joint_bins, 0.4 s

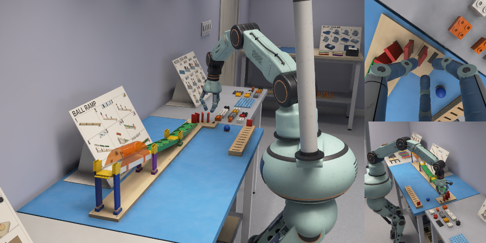R joints 52 56 60 10 57 120, 401 -520 84, 6 -1 -100, -100 -6 -6, 26, tips 0 -21 147, 18 10 146, -18 10 146. Torso joints 272. Base. Camera -101 1548 679, 29 -91 -30, -95 -30 2

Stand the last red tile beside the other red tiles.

136 113 156 128 119 63 49 128 128 128 128 128 128 128 128 128 128 128 128 128
